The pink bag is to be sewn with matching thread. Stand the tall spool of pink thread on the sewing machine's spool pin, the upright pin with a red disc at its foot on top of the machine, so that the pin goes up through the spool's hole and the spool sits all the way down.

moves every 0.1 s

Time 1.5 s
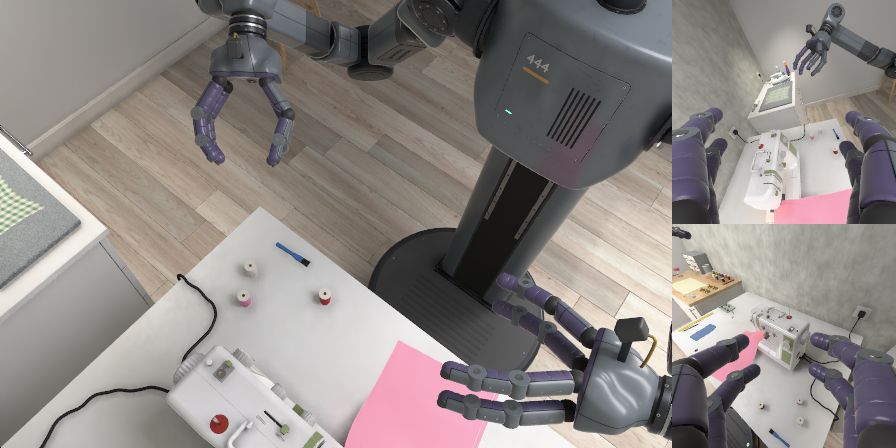C561 R467675379495552415400502507073t522448676i522541676m478541676r478459676e524718482 L545655299416528547555538575151t522588676i522412676m478412676r478588676e654716313

R495548497507507499500t500511500i500495500m500495500r500505500
R495549497507506499500t500512500i500495500m500495500r500505500
R494549498508506499500t500512500
R494549498508507498500t500503499i500491498m500491498r500509498
R494549497507507498500t500512497i500478494m500478494r500522494e519501504
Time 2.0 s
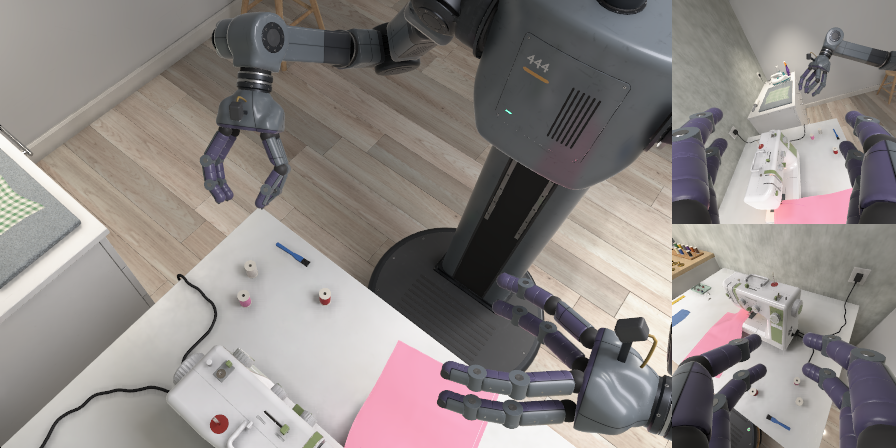C561 R463704377487563424402503519050t522462676i522532675m478532675r478468675e538718487 L545655299416528547555538575151t522588676i522412676m478412676r478588676e654716313

R495549497507506499500t500504499i500495499m500495499r500505499e518502502
R495549497507506499500t500502501i500507502m500507502r500493502e514500502
R495549496507506499500e511500502
R494549495506506499500e509501500
R494548495506505499500i500503500m500503500r500497500e507502498
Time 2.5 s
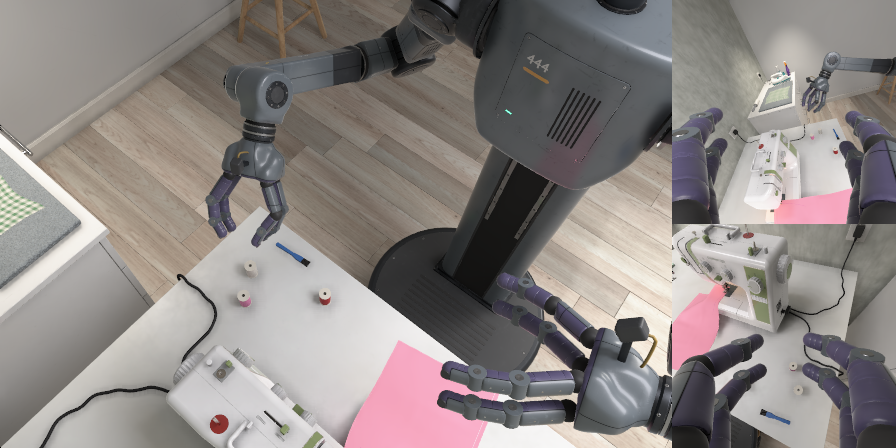C561 R460729375481572433404503529049t522466676i522534676m478534676r478466676e545719487 L546655299416528547555538575151t522588676i522412676m478412676r478588676e654716313

R494548495506505499500e505503496
R494549494506505500500e503504494
R494549492505505500500e502505492
R494548491504505499500e500506490
R494545491504503499500e499506488
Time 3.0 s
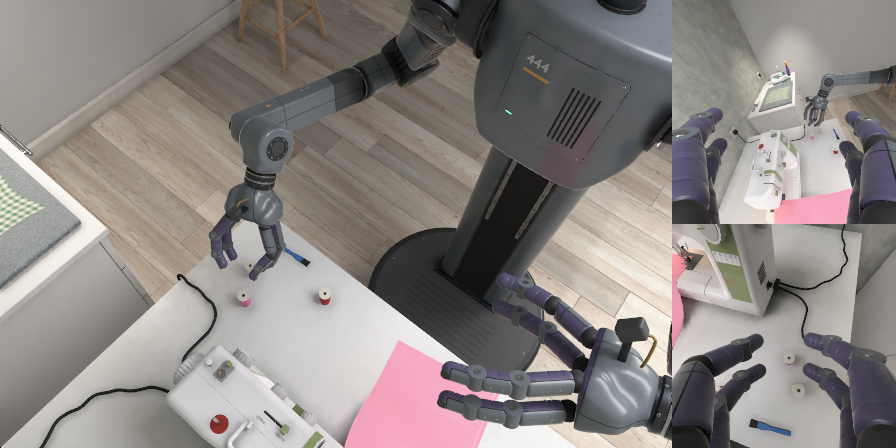C561 R456757372477578442408501538050t522465676i522535676m478535676r478465676e547722483 L546655299416528547555538575151t522588676i522412676m478412676r478588676e654716313

R494542490503502500500e499506488
R495536490e499506489
R496529491e499506491
R496521494e499504493
R497513495
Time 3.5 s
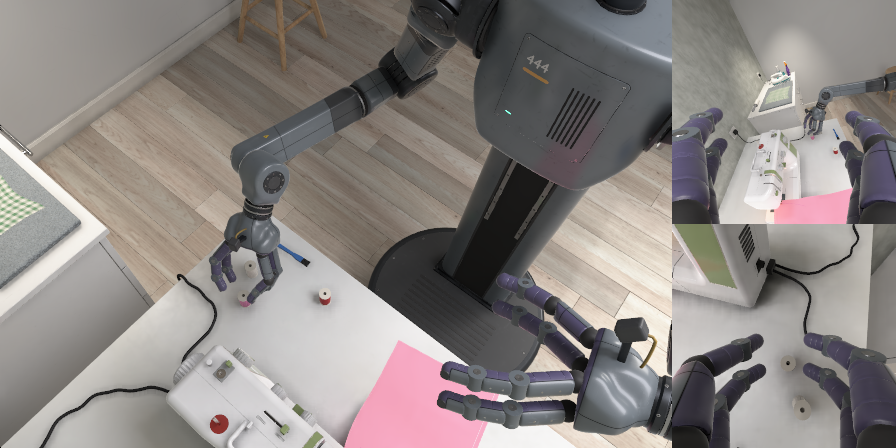C561 R453777367476580445408500540050t522465676i522535676m478535676r478465676e545725478 L545655299416528547555538575151t522588676i522412676m478412676r478588676e654716313

R499507497
hold
hold
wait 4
R498502499
R496506498
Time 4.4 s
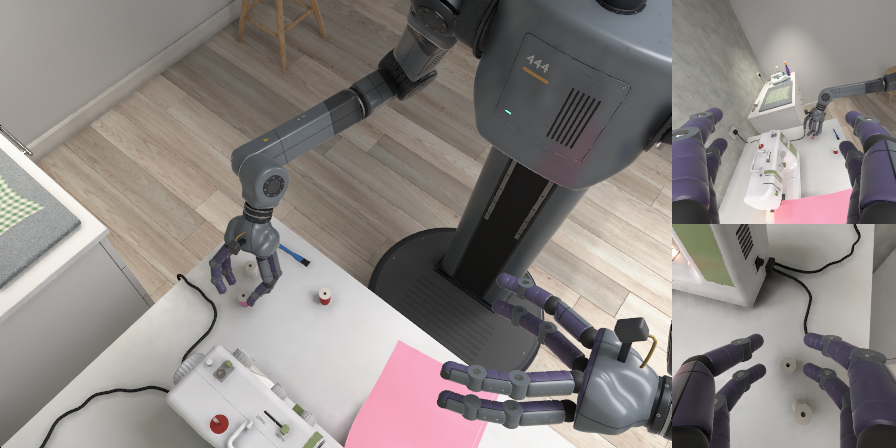C561 R453778366476580445408500540050t522465676i522535676m478535676r478465676e545725477 L546655299416528547555538575151t522588676i522412676m478412676r478588676e654716313

R495513497501500500500
R495519497502500499500t500501500
R496519498t500504499i500495499m500495499r500505499e498503492
R498517499t500504500i500497500m500497500r500503500
R500512499t500505500i500495500m500495500r500505500
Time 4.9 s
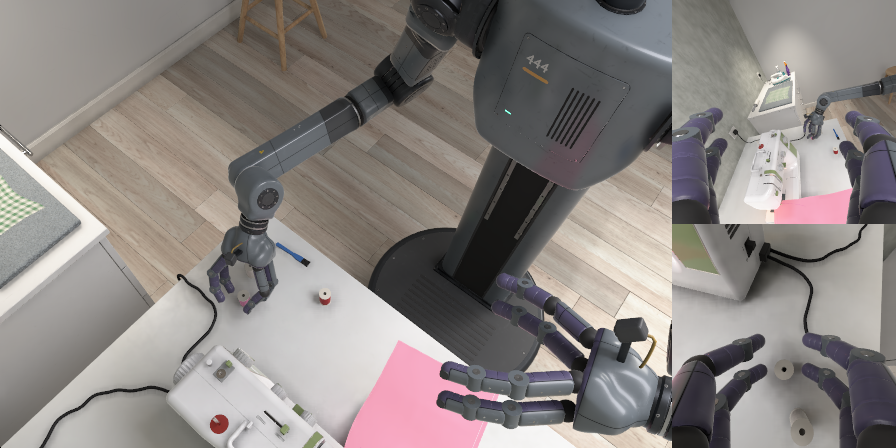C561 R451787365477581446408500540044t522468676i522532675m478532675r478468675e543726473 L545655299416528547555538575151t522588676i522412676m478412676r478588676e654716313

R500507500t500501500i500499500m500499500r500501500
R500503500t500505499i500493499m500493499r500507499
Rt500501500i500498500m500498500r500502500
Rt500505499i500493499m500493499r500507499
Rt500499501i500501501m500501501r500499501
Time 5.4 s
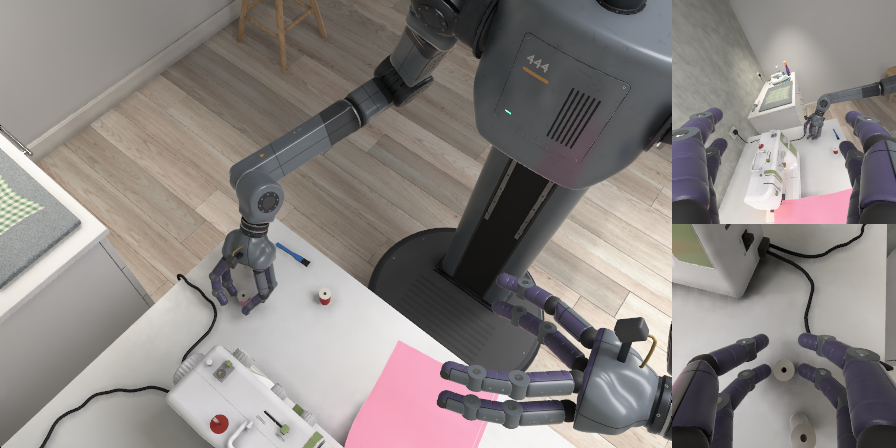C561 R451789365477581446408500540035t522473675i522527675m478527675r478473675e543726473 L545655299416528547555538575151t522588676i522412676m478412676r478588676e654716313

Rt500503501i500498501m500498501r500502501
Rt500503501i500497501m500497501r500503501
Rt500505500
Rt500502500i500498500m500498500r500502500
Rt500504498i500494498m500494498r500506498
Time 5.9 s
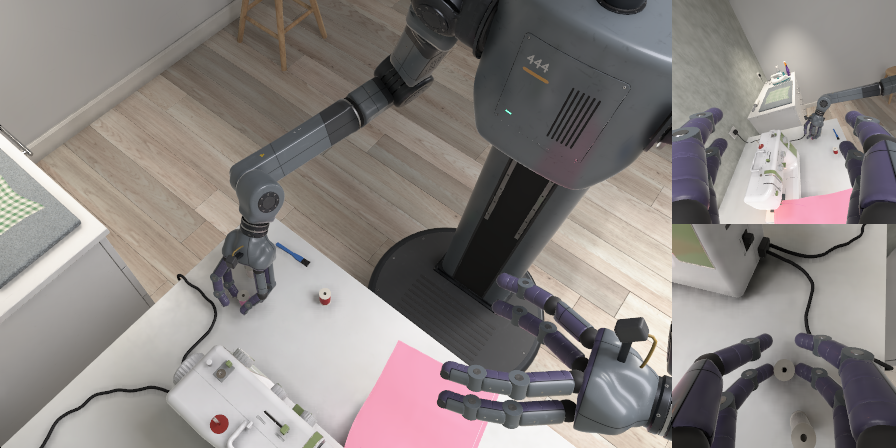C561 R451789365477581446408500540027t522477676i522523676m478523676r478477676e543726473 L545655299416528547555538575151t522588676i522412676m478412676r478588676e654716313

Rt500502500i500497500m500497500r500503500
Rt500504499i500494498m500494498r500506498
Rt500506498i500491497m500489496r500511496
Rt500509496i500487495m500484494r500516494
R500496500t500498501i500503501m500499500r500501500
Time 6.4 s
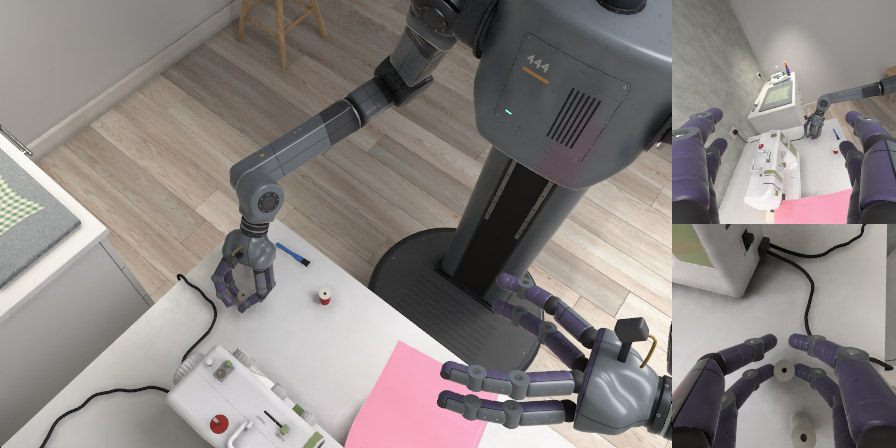C561 R451789365477581446408500540013t522483674i522515673m478521675r478479675e543726473 L545655299416528547555538575151t522588676i522412676m478412676r478588676e654716313

R500492500i500508503m500499501r500501501
R500486500
R500479500e499499502
R500475500r500503500e499499501
R500475500m500497499r500503499e498499502
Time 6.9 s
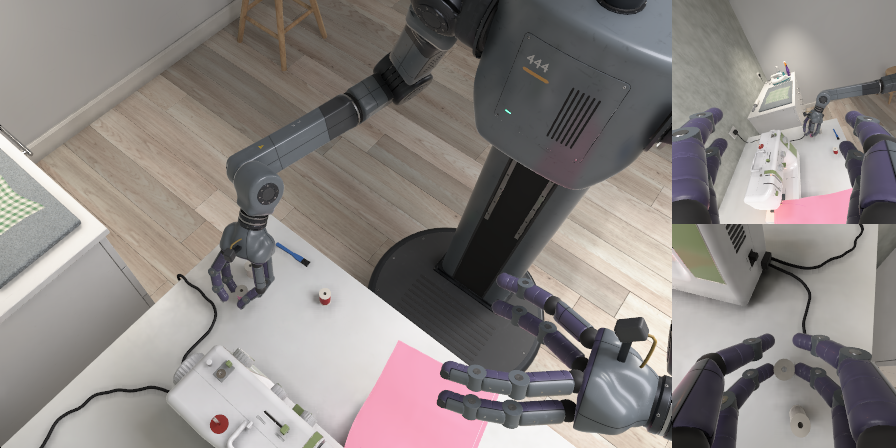C561 R451780365477581446408500540022t522480676i522521676m478522677r478478677e542726474 L545655299416528547555538575151t522588676i522412676m478412676r478588676e654716313

R500481500r500504499
R500488500m500496499
R500494500
Rr500504498
hold
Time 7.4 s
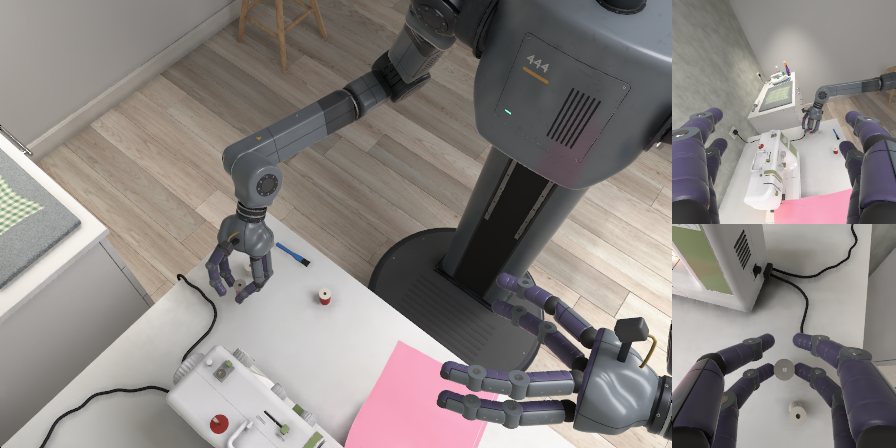C561 R451774365477581446408500540022t522480676i522521676m478522677r478478677e541725475 L545655299416528547555538575151t522588676i522412676m478412676r478588676e654716313

Rm500495498r500505498
hold
R500499500
R500494500
R500487500m500495498
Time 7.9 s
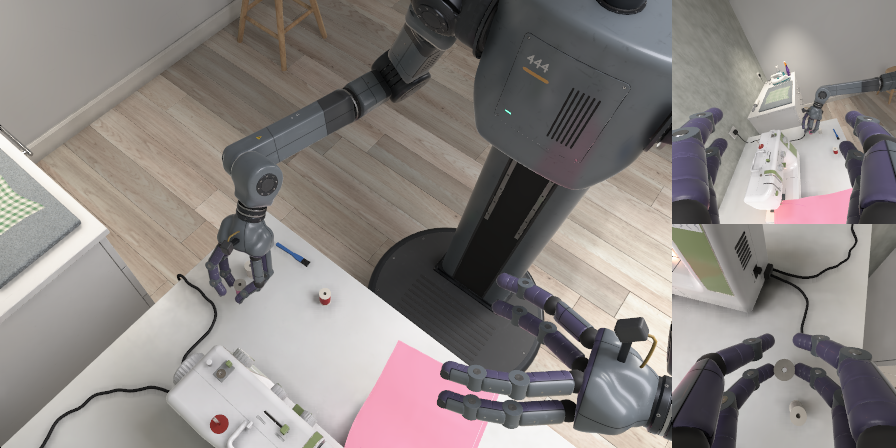C561 R451773365477581446408500540022t522480676i522521676m478522676r478478676e541725476 L545655299416528547555538575151t522588676i522412676m478412676r478588676e654716313

R500476500m500494498r500505498e495499500
R500467499501499500500r500506498e493499500
R501458498e488498500
R503453496500498500500e485498499
R504451493e482499495
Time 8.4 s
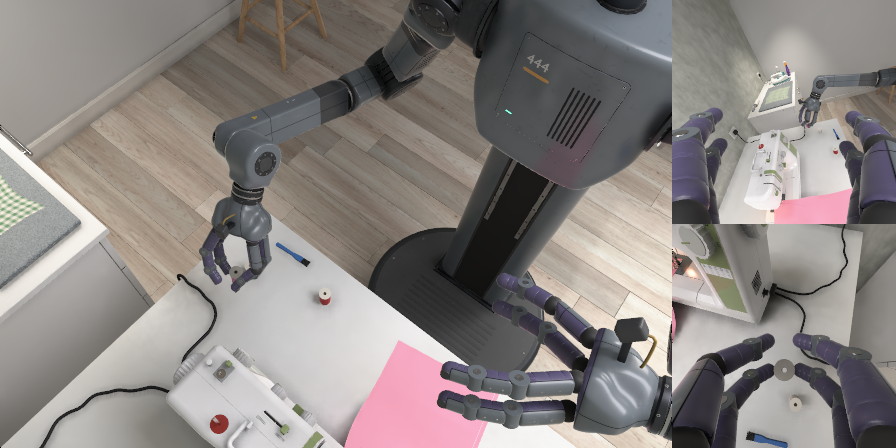C561 R452754364477581446408500538022t522480676i522521676m478522676r478478676e536724476 L545655299416528547555538575151t522588676i522412676m478412676r478588676e654716313

R504451490500498500500e478499491
R505452487m500493498r500507498e474499488
R506453484500498499500e471498484
R507455479500498499500e469498479
R507456476500498500500e468497474
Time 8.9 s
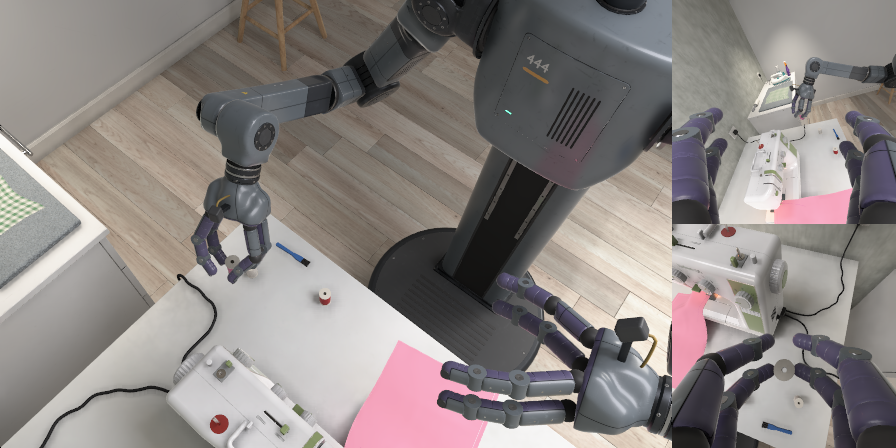C561 R455727356479581445406500535022t522480676i522521676m478522676r478478676e522724469 L545655299416528547555538575151t522588676i522412676m478412676r478588676e654716313

R508460471500498500500e468496469
R507463467500498500500r500508498e468494465
R507467463500497500500m500492498e468491463
R507472459e463483469
R506478456500498500500e467482468
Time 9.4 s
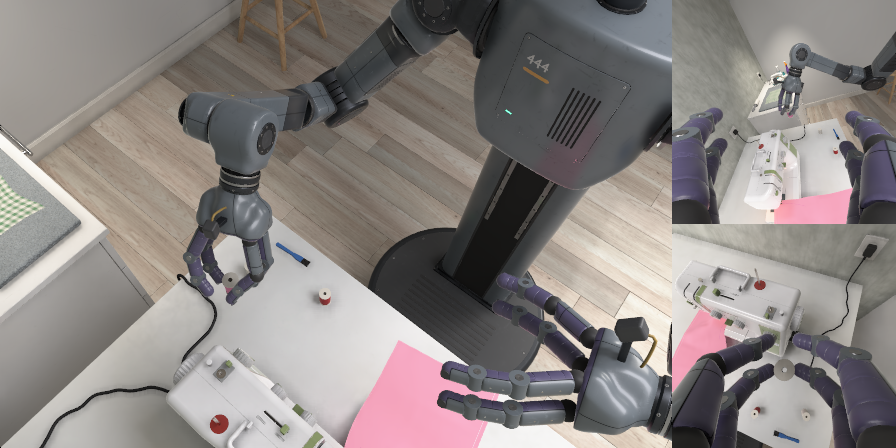C561 R459707336481582445405499532022t522480676i522521676m478521676r478479676e503718451 L545655299416528547555538575151t522588676i522412676m478412676r478588676e654716313

R505482454m500492498e476486463
R504487451499498500500e476483466
R503492451e481483467
R500496454m500491498r500509498e491489465
R500499458498499499500e498493466
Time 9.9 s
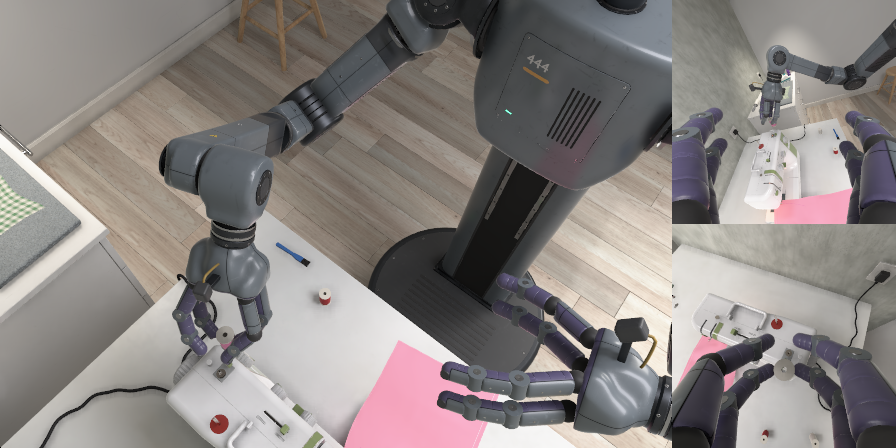C561 R460701310482582446404499530022t522480676i522521676m478521676r478478676e491709430 L545655299416528547555538575151t522588676i522412676m478412676r478588676e654716313

R500501465e501495473
R499502472r500509497e502496479
R500503480e502498486
R500502488m500491497e502499491
R500500494
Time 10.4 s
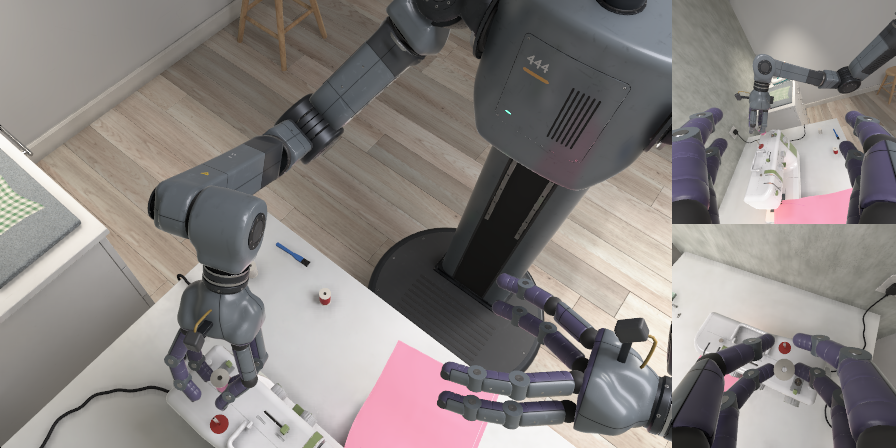C561 R459702296484582445404500529022t522480676i522521676m478521677r478479677e491707419 L545655299416528547555538575151t522588676i522412676m478412676r478588676e654716313

hold
Rr500510496
Rm500491496
Rm500490496
hold
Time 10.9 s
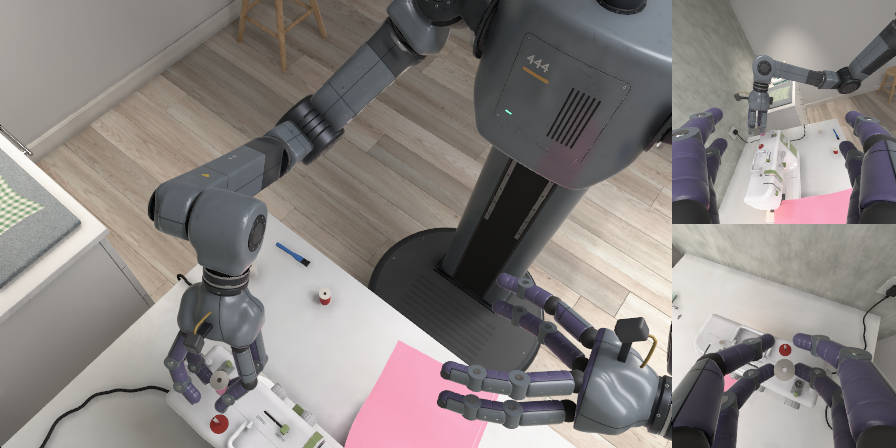C561 R459702295484581444404500529022t522480676i522521676m478521676r478479676e491707419 L545655299416528547555538575151t522588676i522412676m478412676r478588676e654716313

hold
R498500497
R497500492
R496501485e494491492
R495502481e490486492
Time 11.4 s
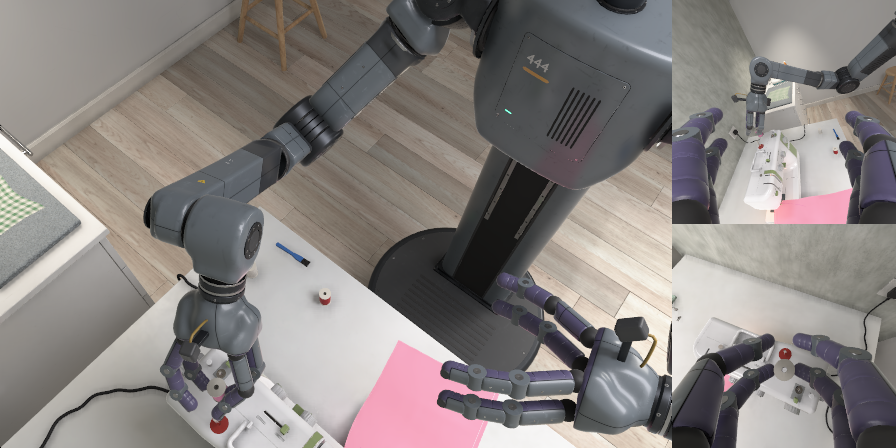C561 R458702292484581444404500529022t522480676i522521676m478521676r478479676e490705416 L545655299416528547555538575151t522588676i522412676m478412676r478588676e654716313

R494502482
R494503486m500489496
R497503490r500510496
R498501494
hold
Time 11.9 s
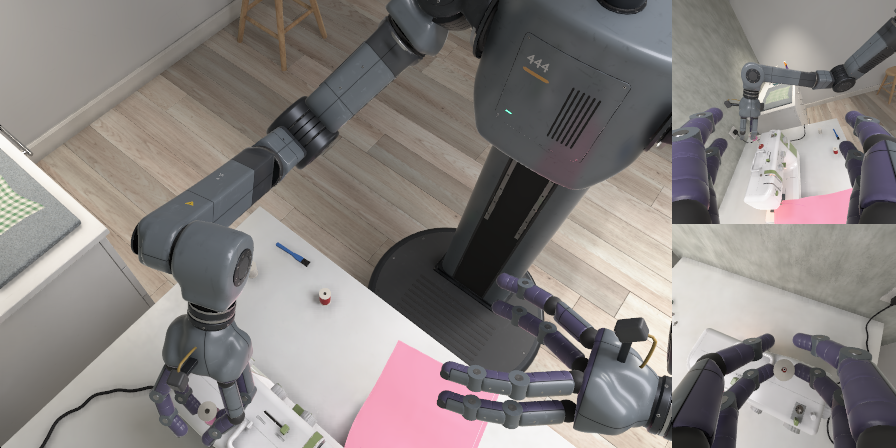C561 R455704285484581444404500529022t522480676i522521676m478521676r478479676e488701412 L545655299416528547555538575151t522588676i522412676m478412676r478588676e654716314

hold
hold
Rr500511496
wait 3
R500501500r500512497
R500502500
R500505500
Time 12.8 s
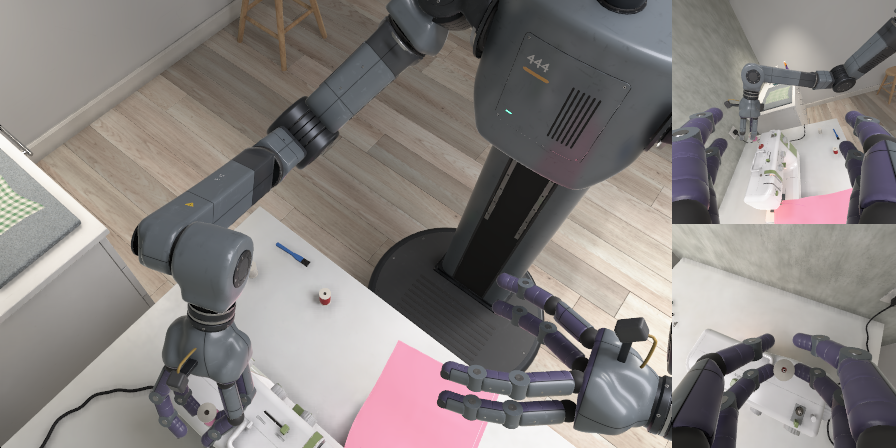C561 R455704284484581444404500529022t522480676i522521676m478521676r478479676e489701412 L545655299416528547555538575151t522588676i522412676m478412676r478588676e654716314

R500507500
R500509501
R500511501
R500513500
R500514500
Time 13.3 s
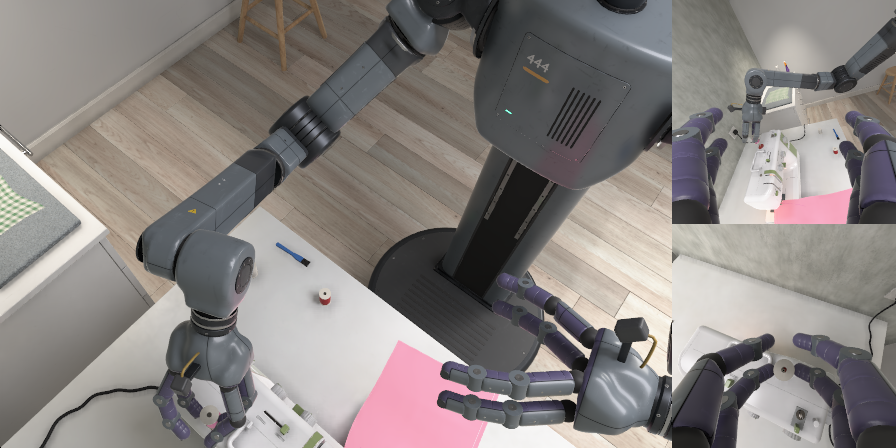C561 R455710284484581444404500529022t522480676i522521676m478521676r478479676e489703414 L545655299416528547555538575151t522588676i522412676m478412676r478588676e654716314

R500515500e504506503
R500514500m500489496e505506502
R501511500r500513495e503505502
R501509501e502503503
R500508501e502502502
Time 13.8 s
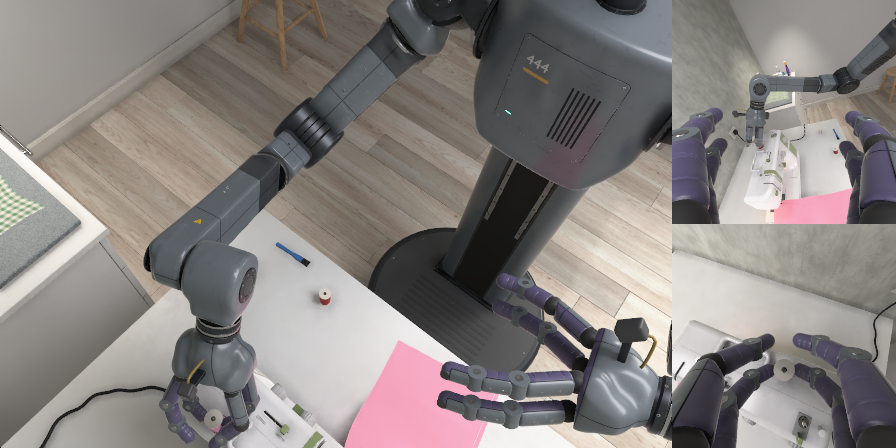C561 R456717285484581444404501529022t522480676i522521676m478521676r478479676e491706416 L545655299416528547555538575151t522588676i522412676m478412676r478588676e654716313

R499505500
R500504500m500488496
R500503500m500488497
R500503500
hold
Rm500487496r500512496
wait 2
R500502500t500496500i500504500m500491497r500507497
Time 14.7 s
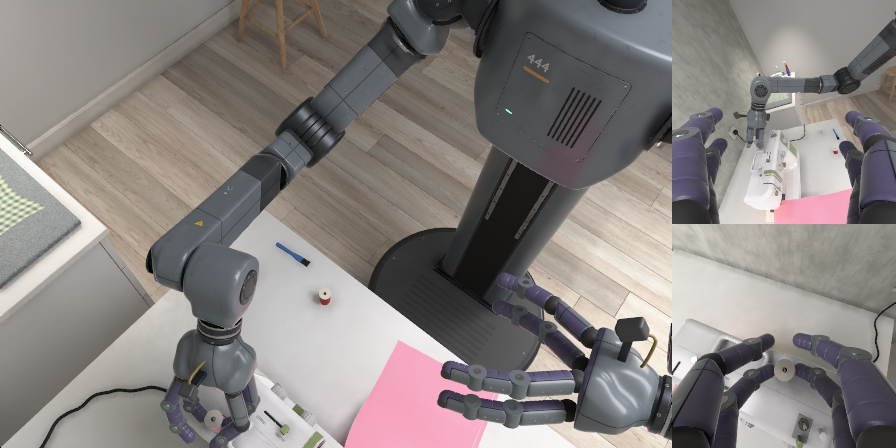C561 R455718285483581444404500529022t522480676i522521676m478521676r478480676e491706416 L546655299416528547555538575151t522588676i522412676m478412676r478588676e654716314

R500501500t500495500m500492497r500506497
Rt500487500i500512500m500502498r500496498
Rm500505498r500494498
Rm500507498r500493498
Rt500498500m500508500r500492500
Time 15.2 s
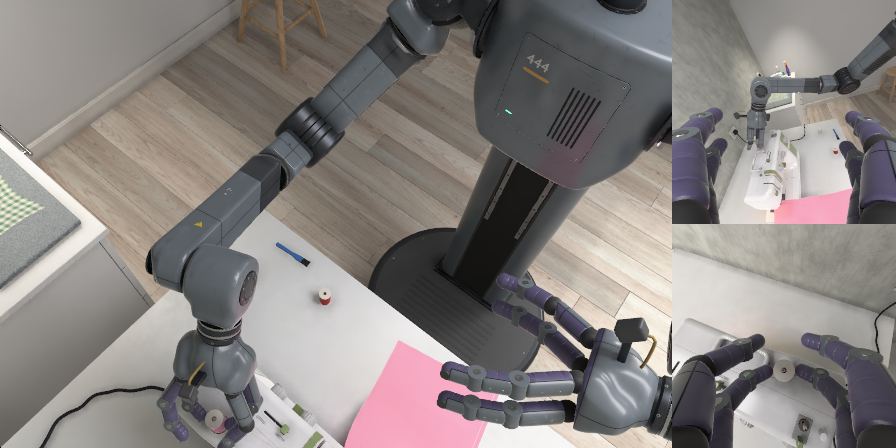C561 R455719284484581444404500529046t522467676i522532676m478525674r478474674e491706416 L545655299416528547555538575151t522588676i522412676m478412676r478588676e654716314

Rm500508502r500493502
R500498501t500497500i500504500m500510502r500491502
R500495502t500494500i500507500m500510502r500491502
R501491503i500506500
R502484506m500504500
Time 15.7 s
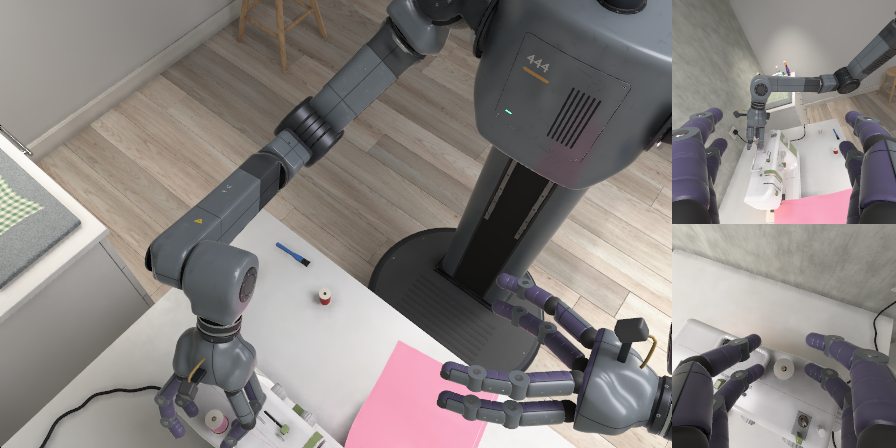C561 R456717285484581444404500529058t522461676i522538676m478538676r478462676e491706417 L545655299416528547555538575151t522588676i522412676m478412676r478588676e654716314

R503477510
R504470515500500501500e495497504
R506464520499500501500e495498507
R507461525496500501500e494499513
R507460528495499501500e494499517
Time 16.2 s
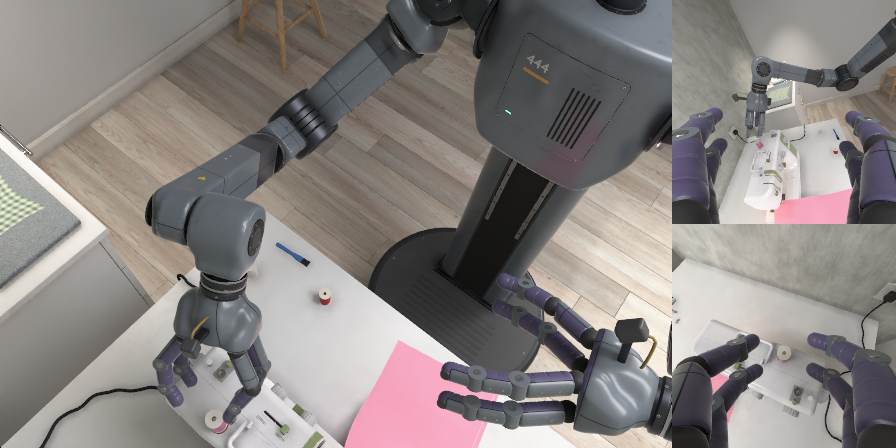C561 R458701293482580442404500529060t522461676i522539676m478539676r478461676e488705421 L545655299416528547555538575151t522588676i522412676m478412676r478588676e653716313

R507464527495499501500e495499516
R506470523496500501500e496499513
R505480516
R503488509499500500500
R501494504
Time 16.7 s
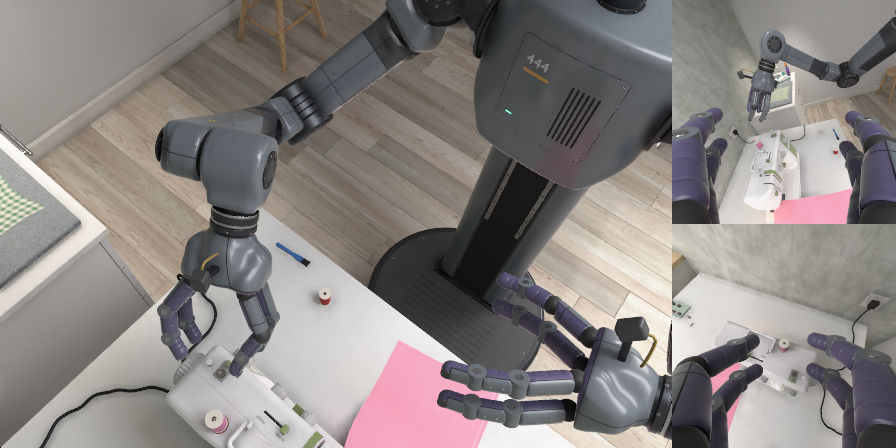C561 R462685305481575436404500529060t522461676i522539676m478539676r478461676e486704428 L546655299416528547555538575151t522588676i522412676m478412676r478588676e654716313

hold
hold
hold
hold
hold
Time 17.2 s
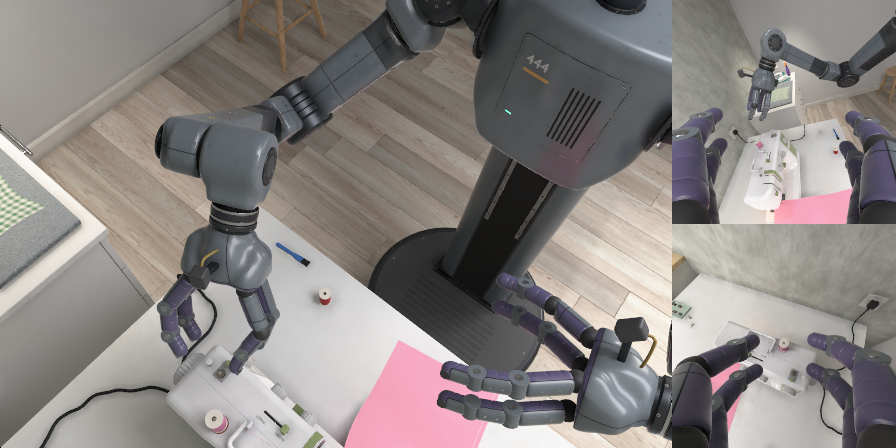C561 R462684306481575436404500528060t522461676i522539676m478539676r478461676e486704428 L545655299416528547555538575151t522588676i522412676m478412676r478588676e654716313

hold
hold
hold
hold
hold
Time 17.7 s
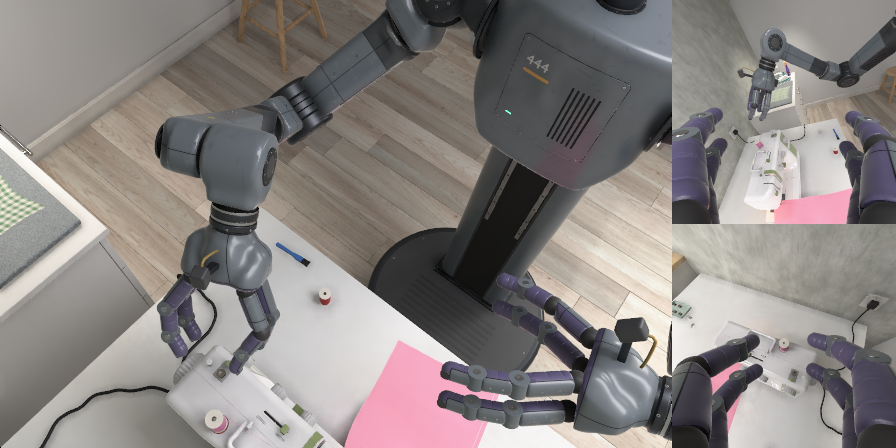C561 R462684305481575436404500528060t522461676i522539676m478539676r478461676e486704428 L545655299416528547555538575151t522588676i522412676m478412676r478588676e654716313

done
